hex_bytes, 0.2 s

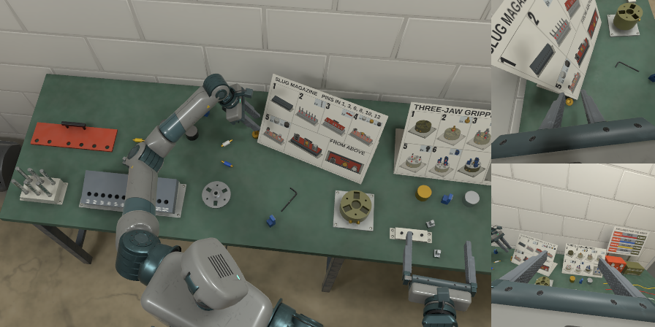R 407 1311 375, 20 31 93, 98 -3 -20, 128. L -51 1693 939, 46 89 0, 0 -1 -100, 40. Base. Camera 1846, -5 91 42, 100 5 0

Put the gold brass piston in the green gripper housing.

80080080080080080000068D7478287737F4934AFF800800800
